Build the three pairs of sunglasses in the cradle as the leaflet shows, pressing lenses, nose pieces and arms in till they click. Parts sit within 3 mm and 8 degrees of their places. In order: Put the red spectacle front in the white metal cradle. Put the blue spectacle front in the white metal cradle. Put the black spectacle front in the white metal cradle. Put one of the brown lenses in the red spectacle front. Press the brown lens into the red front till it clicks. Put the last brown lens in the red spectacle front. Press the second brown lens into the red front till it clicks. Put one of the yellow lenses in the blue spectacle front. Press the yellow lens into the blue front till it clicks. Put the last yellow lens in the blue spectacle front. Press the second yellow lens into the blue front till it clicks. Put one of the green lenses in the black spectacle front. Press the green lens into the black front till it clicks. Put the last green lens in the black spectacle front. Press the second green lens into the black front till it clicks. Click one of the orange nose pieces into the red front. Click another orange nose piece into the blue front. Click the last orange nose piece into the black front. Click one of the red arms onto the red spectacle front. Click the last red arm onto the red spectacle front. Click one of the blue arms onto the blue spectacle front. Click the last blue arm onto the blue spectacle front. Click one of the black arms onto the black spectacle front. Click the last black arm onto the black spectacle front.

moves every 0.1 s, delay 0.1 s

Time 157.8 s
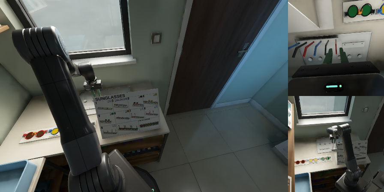C545 R417652401501600496402500480023e431532335 E454545

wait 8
R501508499
R501519499
R501528499
R501532498
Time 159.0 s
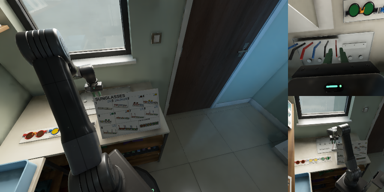C545 R417657401501600496402500480023e430534337 E454545

R501532498
R500529498
R500522498
R500515498
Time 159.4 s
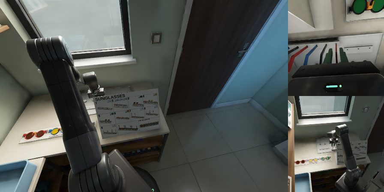C545 R417671401501600496402500480023e427541343 E454545

R500507498
R500502499
hold
R500499499500500500477
